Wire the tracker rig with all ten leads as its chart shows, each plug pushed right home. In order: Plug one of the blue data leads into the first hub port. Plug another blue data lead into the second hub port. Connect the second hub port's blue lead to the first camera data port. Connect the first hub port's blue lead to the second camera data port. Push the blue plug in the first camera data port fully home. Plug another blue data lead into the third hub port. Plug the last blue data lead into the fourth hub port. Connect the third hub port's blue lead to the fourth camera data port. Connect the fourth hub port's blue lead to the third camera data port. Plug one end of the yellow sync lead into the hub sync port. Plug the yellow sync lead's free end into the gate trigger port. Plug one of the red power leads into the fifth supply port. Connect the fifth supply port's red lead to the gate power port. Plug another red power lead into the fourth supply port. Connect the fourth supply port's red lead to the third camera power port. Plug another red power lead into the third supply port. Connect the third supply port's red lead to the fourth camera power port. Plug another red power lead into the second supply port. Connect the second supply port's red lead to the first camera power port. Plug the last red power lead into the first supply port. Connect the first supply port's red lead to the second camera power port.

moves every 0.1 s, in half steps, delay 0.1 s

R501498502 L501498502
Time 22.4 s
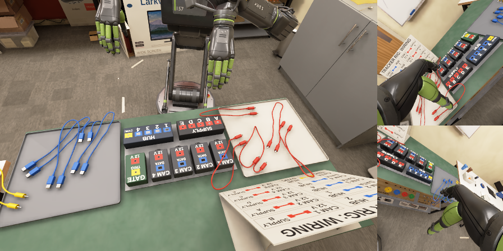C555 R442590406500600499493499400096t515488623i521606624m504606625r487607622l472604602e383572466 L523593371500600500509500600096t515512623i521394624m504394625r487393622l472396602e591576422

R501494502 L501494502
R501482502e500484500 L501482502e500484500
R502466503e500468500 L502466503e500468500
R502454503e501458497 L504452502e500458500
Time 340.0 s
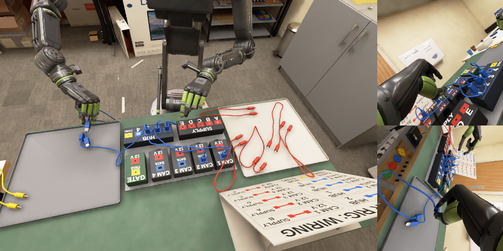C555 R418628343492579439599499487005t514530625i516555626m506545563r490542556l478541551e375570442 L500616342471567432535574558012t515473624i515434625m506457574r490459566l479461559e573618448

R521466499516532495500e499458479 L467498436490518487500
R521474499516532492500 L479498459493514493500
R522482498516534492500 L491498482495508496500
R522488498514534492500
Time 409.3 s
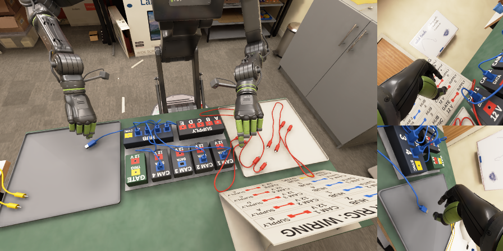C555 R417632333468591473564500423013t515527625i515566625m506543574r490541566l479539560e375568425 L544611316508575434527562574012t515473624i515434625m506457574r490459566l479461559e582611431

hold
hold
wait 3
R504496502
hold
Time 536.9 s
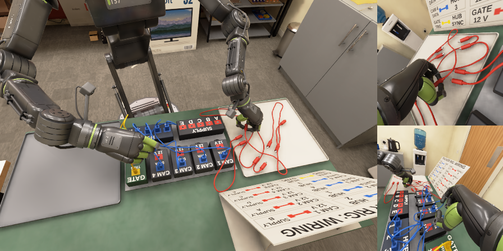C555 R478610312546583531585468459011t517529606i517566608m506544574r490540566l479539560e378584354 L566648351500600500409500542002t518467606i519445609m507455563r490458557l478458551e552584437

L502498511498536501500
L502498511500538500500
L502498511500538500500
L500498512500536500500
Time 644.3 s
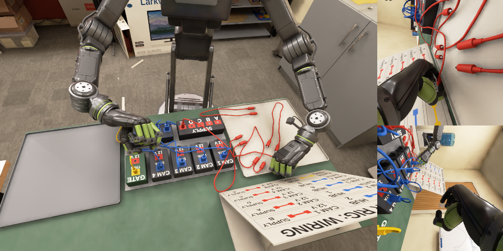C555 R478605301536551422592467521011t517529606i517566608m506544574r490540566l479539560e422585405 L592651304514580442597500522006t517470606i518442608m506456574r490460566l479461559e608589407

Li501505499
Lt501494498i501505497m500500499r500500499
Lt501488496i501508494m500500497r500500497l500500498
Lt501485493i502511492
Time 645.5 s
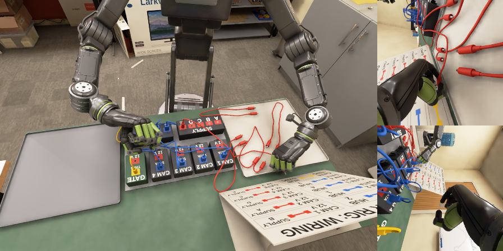C555 R478605301536551422592467521011t517529606i517566608m506544574r490540566l479539560e422585405 L592648308514580442597500523001t518466606i519445609m506456566r490460559l479461553e614589412

L494466528m500499498e535482523
L493470523
L494478518m500499499r499499499l500499499
L496488512
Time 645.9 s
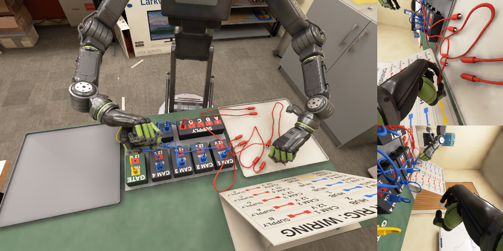C555 R478605302536551422592467521011t517529606i517566608m506544574r490540566l479539560e422585405 L590642313514580442597500523001t518466606i522445609m506455563r490459557l479460552e621585417

L499494506
Li499509494r500498499l500499500
hold
hold
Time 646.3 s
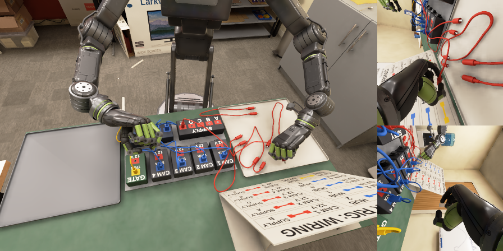C555 R478605301536551422592467521011t517529606i517566608m506544574r490540566l479539560e422585405 L590641314514580442597500522001t518466606i521445609m506455562r490458556l478458551e621585417

hold
hold
L498496501
L500496500
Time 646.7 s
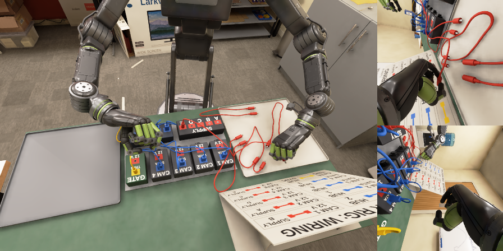C555 R478605301536551422592467521011t517529606i517566608m506544574r490540566l479539560e422585405 L590641314513580442597500522001t518466606i520445609m506455562r490457556l478458551e621585417

hold
hold
hold
L494490506500494500500
L489482509503488501500
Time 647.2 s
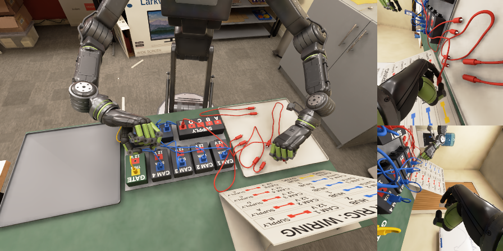C555 R478605301536551422592467521011t517529606i517566608m506544574r490540566l479539560e422585405 L590641313514580442597500523001t518466606i520445609m506455562r490457556l478458551e621585417

L485472514506482501500
L482462516508474502500
L477458519508470502500
L474458519508468505500t500496498i501510494
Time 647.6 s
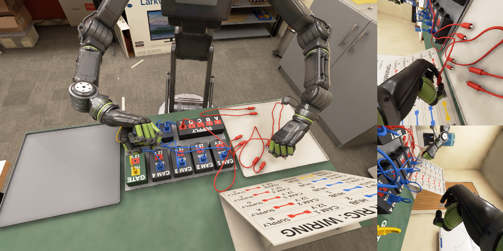C555 R478605301536551422592467521011t517529606i517566608m506544574r490540566l479539560e422585405 L587635317522583449592499538001t518466606i520445609m506455562r490457556l478458551e625580418

L475458520509468506500i501509494
L475456520510468505500
L475456520509468506500
L474456519507468507500
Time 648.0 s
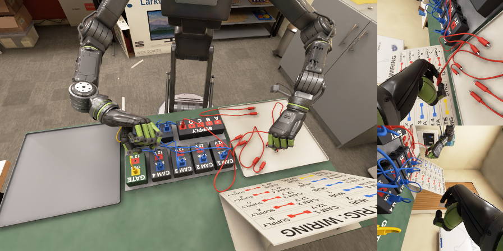C555 R478605301536551422592467521011t517529606i517566608m506544574r490540566l479539560e422585405 L583628320528587459583500556002t518467607i519445609m506455562r490457556l478458551e626579419

L477458519509468506500
L477456519507468507500
L477458519507468507500
L478462518507472507500
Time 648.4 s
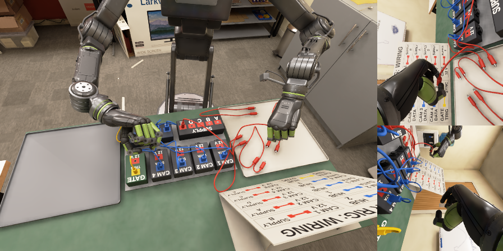C555 R478605301536551422592467521011t517529606i517566608m506544574r490540566l479539560e422585405 L577618325532591473565500576002t518467607i519445609m506455562r490457556l478458551e624580416

L484470512503478505500
L489480509502486503500
L494488506
hold
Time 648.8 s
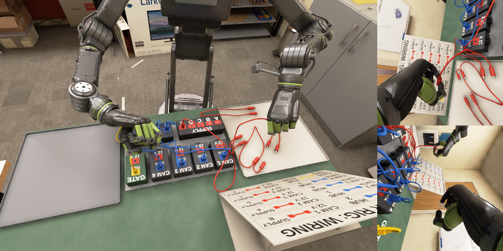C555 R478605301536551422592467521011t517529606i517566608m506544574r490540566l479539560e422585405 L574612328532593480553500585002t518467607i519445609m506455562r490457556l478458551e622580414

hold
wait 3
L499500503
hold
hold
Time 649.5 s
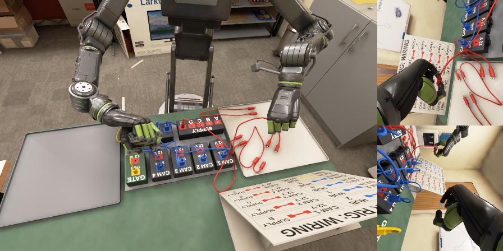C555 R478605301536551422592467521011t517529606i517566608m506544574r490540566l479539560e422585405 L574612328532593480553500585002t518467607i519445609m506455562r490457556l478458551e622580414

L499498503
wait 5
B501497500
B503490500
B506479500
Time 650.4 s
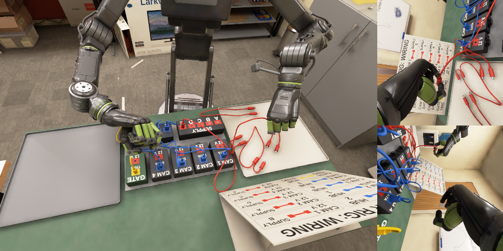C555 R478605301536551422592468521011t517529606i517566608m506544574r490540566l479539560e420585404 L574613328532593480553500585002t518467607i519445609m506455562r490457556l478458551e620580413

B509467500
B512456500
B514449500
B515443500
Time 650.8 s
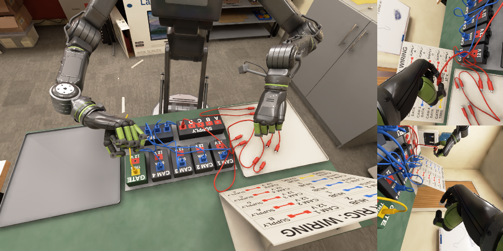C555 R461605298536551422592468521011t517529606i517566608m506544574r490540566l479539560e402585401 L558613324532593480553500585002t518467607i519445609m506455562r490457556l478458551e602580409

L502498503500498500500 B516439501
B517438501
B517439500
B516442500
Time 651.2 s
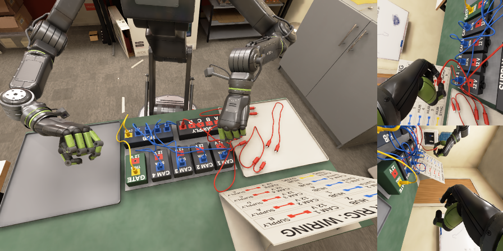C555 R434605292536551422592467521011t517529606i517566608m506544574r490540566l479539560e375585395 L531613319532593480552500585002t518467607i519445609m506455562r490457556l478458551e575580404

B514446500
B513453500
B510462500
B507473500
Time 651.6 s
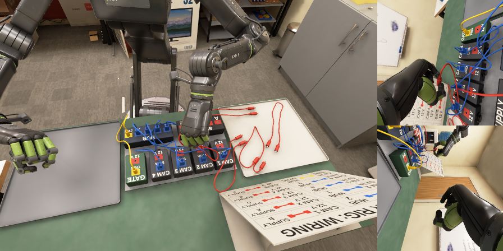C555 R413605288536551422592467521011t517529606i517566608m506544574r490540566l479539560e358585391 L509612314532593481552500585002t518467607i519445609m506455562r490457556l478458551e558580400

B504484500
hold
hold
hold
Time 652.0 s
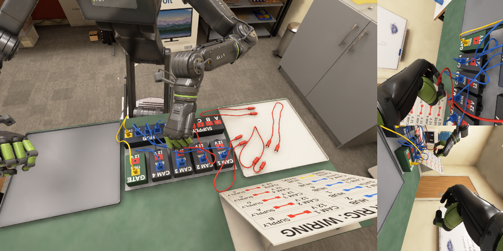C555 R406605286536551422592467521011t517529606i517566608m506544574r490540566l479539560e350585389 L502613313532593480552500585002t518467607i519445609m506455562r490457556l478458551e550580399

hold
hold
hold
hold
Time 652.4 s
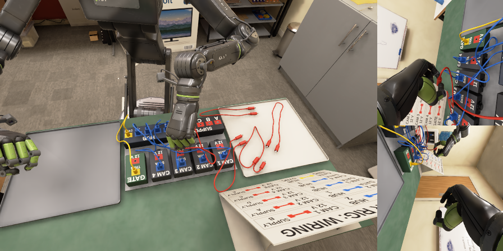C555 R406605286536551422592467521011t517529606i517566608m506544574r490540566l479539560e350585389 L502613313532593481552500585002t518467607i519445609m506455562r490457556l478458551e550580399

hold
hold
hold
R513502499501498497500 L493492500502496503500
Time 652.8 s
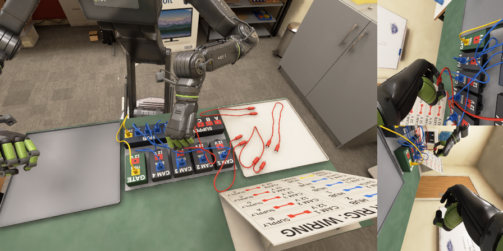C555 R406605286536551422592467521011t517529606i517566608m506544574r490540566l479539560e350585389 L502613313532593480552500585002t518467607i519445609m506455562r490457556l478458551e550580399

R532506492504496495500 L486486500505490509500
R559512485509498492500 L476482499507482515500
R578516478510500489500 L469478496507478519500
R588520479508506490500 L466482495509474523500
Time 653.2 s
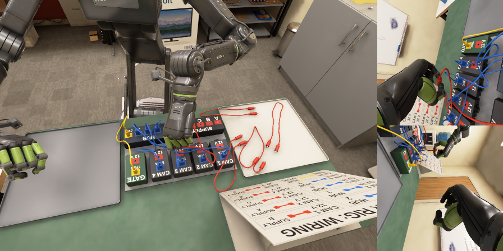C555 R413607284539553424591463521011t517529606i517566608m506544574r490540566l479539560e356585386 L499611312527595486546500589002t518467607i519445609m506455562r490457556l478458551e547581396

R584518481506510494500 L465488496509474523500
R564514486502510496500 L463492497506474522500
R542506493501508497500 L465496496505472523500
R518502498 L467498497502470522500
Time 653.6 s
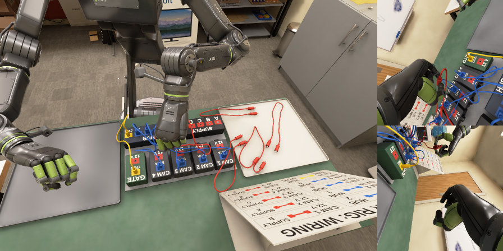C555 R432611279538554425589457514011t517529606i517566608m506544574r490540566l479539560e373586381 L490608311510599497525501597002t518467607i519445609m506455562r490457556l478458551e540584391

R504498502500502500500 L471496499501470521500
L474496500502470518500
L474498500501468516500
L474498500499468517500t500494497i501509496
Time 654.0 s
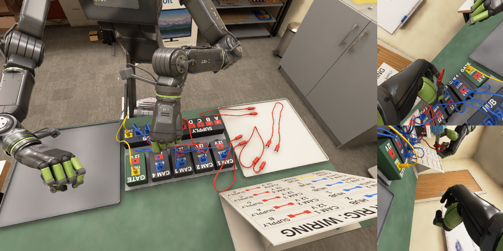C555 R434612279537554424589457513011t517529606i517566608m506544574r490540566l479539560e373586381 L485608310497600499505501600002t518467607i519445609m506455562r490457556l478458551e536586390

L475498501496468517500
L476498503496468517500
L476498503496468517500
L475498501493468516500
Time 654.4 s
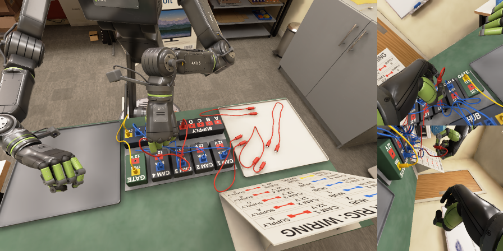C555 R434612279537554424589457513011t517529606i517566608m506544574r490540566l479539560e373586381 L478608310483598494477502597002t517467607i518445609m506455562r490457556l478458551e529592389

L475500501493468516500
L473498502493468516500
L474498504492468514500
L474500504490468514500e469516500
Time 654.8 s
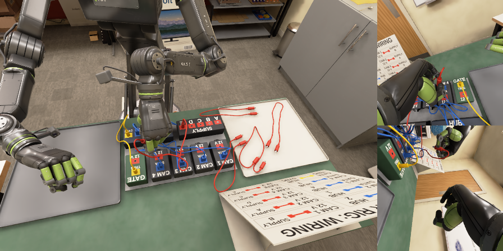C555 R434612279537554424589457513011t517529606i517566608m506544574r490540566l479539560e373586381 L473608309474595485456502590002t517467607i518445609m506455562r490457556l478458551e524595389

L474500504490468514500
L474498504488468512500
L474500504488468512500
L474506504487468513500
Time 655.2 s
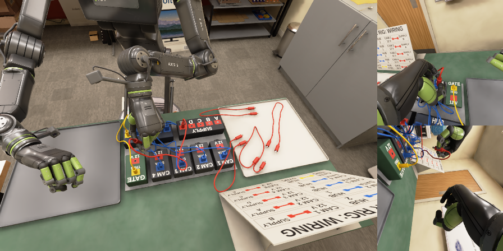C555 R433612279537554424589457513011t517529606i517566608m506544574r490540566l479539560e373586381 L468608309470591471435503576002t517467607i518445610m506455562r490457556l478458551e517600390

L477516505486470511500
L483534506488472507500
L489548505488472507500
L491560505486474508500e477526524
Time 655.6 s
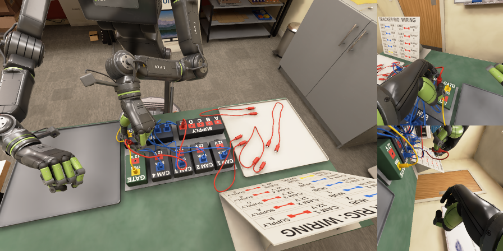C555 R433612279537554424589457513011t517529606i517566608m506544574r490540566l479539560e373586381 L463614309471584454418503557002t517467607i518445610m506455562r490457556l478458551e507606394

L491564505487474506500e478524525
L493564507487474506500e471524525
L493560507487476506500e470520523
L494548506490482504500
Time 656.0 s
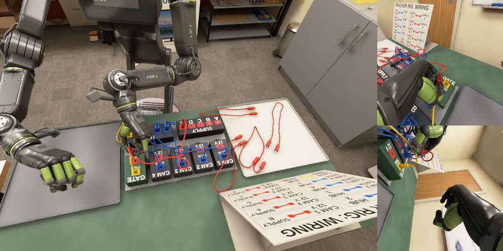C555 R433612279537554424589457513011t517529606i517566608m506544574r490540566l479539560e373586381 L461626309477578442409503541002t517467607i518445610m506455562r490457556l478458551e503611398

L495530503494488501500
L499514503
hold
hold
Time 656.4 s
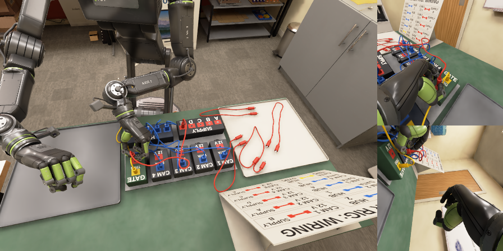C555 R433612279537554424589457513011t517529606i517566608m506544574r490540566l479539560e373586381 L461634309482575436405503531002t517467607i518445610m506455562r490457556l478458551e500613401

hold
hold
L499498503498500501500
R499496503 L500498500
hold
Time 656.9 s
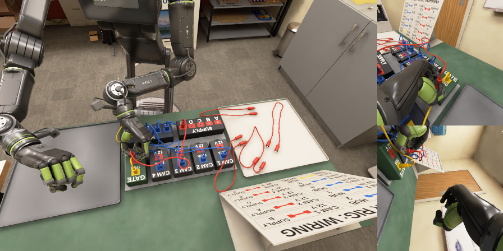C555 R433612279537554424589457513011t517529606i517566608m506544574r490540566l479539560e373586381 L461634310481575436405503532002t517467607i518445610m506455562r490457556l478458551e500613401

hold
L501498502
hold
L501500502
L500506500502500499500
L499510498
L499506498
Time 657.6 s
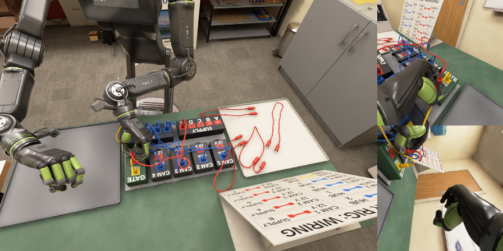C555 R433612279537554424589457513011t517529606i517566608m506544574r490540566l479539560e373586381 L461635309481575436405503532002t517467607i518445610m506455562r490457556l478458551e500613401

hold
hold
L498500501
L497502502
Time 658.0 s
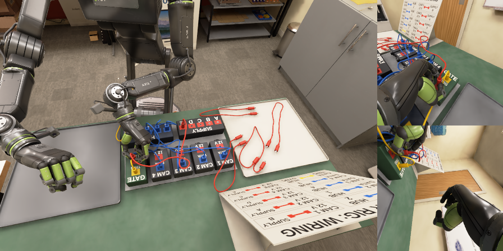C555 R433612279537554424589457513011t517529606i517566608m506544574r490540566l479539560e373586381 L461636309482575437405503532002t517467607i518445610m506455562r490457556l478458551e499613401

L497506502502500499500
L499508503
L499506503
L499504503
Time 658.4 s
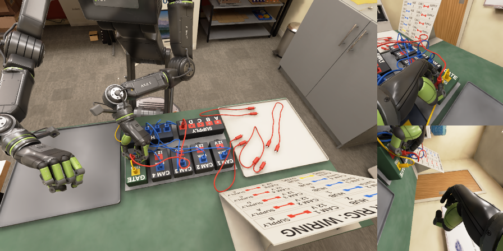C555 R433612279537554424589457513011t517529606i517566608m506544574r490540566l479539560e373586381 L460637309482576437405504532002t517466607i518445609m506455562r490457556l478458551e498613401

Lt501492496i502511494
Lt501490495i503513493
Lt501489494i503514491
Lt501488493i503515490
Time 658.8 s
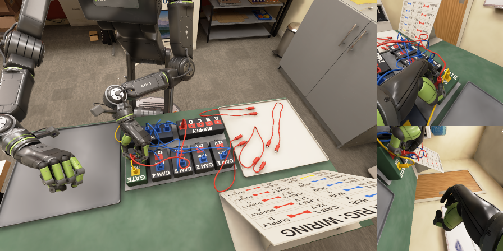C555 R433612279537554424589457513011t517529606i517566608m506544574r490540566l479539560e373586381 L460637309482576437405504531001t517466607i518445609m506455562r490457556l478458551e498613401

Lt502486493i504516490
L500502504t502484491i504518488
L500504504t503477485i505524481m500500501
L500506504499500498500t504476484i506525480
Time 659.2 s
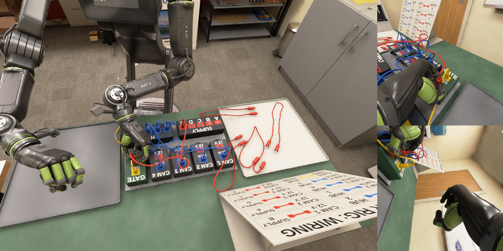C555 R433612279537554424589457513011t517529606i517566608m506544574r490540566l479539560e373586381 L460637309482576437405504532000t517466606i519446609m506455562r490457556l478458551e498613401

L500508504500500496500i506524480
L501510506500500496500t504477485i505521482m500500501
L504514507500500496500i505521481
L505518509501498494500t504476484
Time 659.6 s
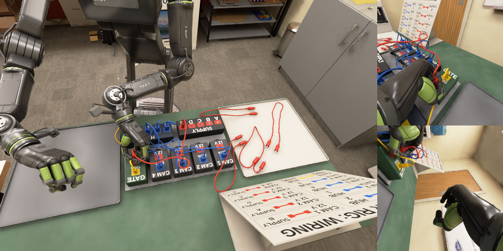C555 R433612279537554424589457513011t517529606i517566608m506544574r490540566l479539560e373586381 L460638308483576437405506532000t517463605i520451607m506455562r490457556l478458551e498613401

L505520509500498493500t504475483i506522480
L505522509500500493500
L506524510500500493500i506522479
L507524512t504475481i506522478
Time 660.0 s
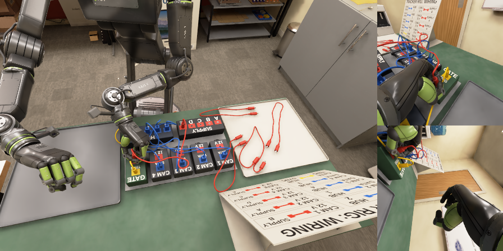C555 R433612279537554424589457513011t517529606i517566608m506544574r490540566l479539560e373586381 L460639308487576437406510531000t517462606i519452608m506454562r490457556l478458551e496613400

L507524512500500496500
hold
L510522513501500497500
hold
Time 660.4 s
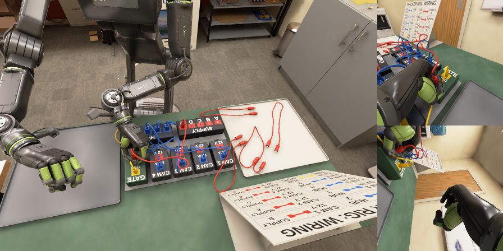C555 R433612279537554424589457513011t517529606i517566608m506544574r490540566l479539560e373586381 L459640308489576437406512531000t517462606i520451608m506455562r490457556l478458551e496613400

hold
L504506507
L501492502500500500500
L501490502e506496494
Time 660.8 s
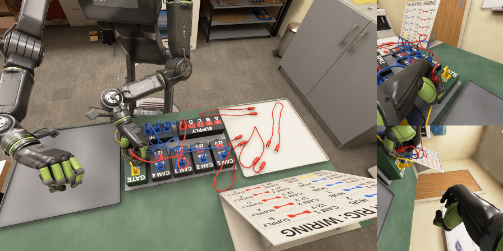C555 R433612279537554424589457513011t517529606i517566608m506544574r490540566l479539560e373586381 L459640308489577437406512531000t517462606i520451608m506455562r490457556l478458551e496613400

Lt504475481
Lt504477484i505521480
Lt504479485i505520481
Lt504478485
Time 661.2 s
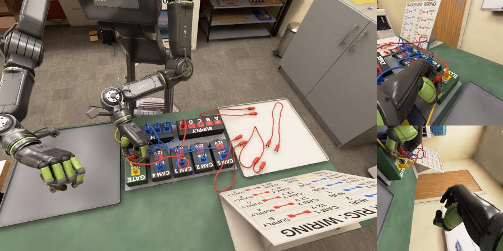C555 R433612279537554424589457513011t517529606i517566608m506544574r490540566l479539560e373586381 L460639308489577437406512531000t517461606i519451608m506455563r490457556l478458551e496612399

Lt504478484i505521480
L501494502499500503500t505477483i506521479
L502482503500500507500
L505474504499500510500t505476482i506522478
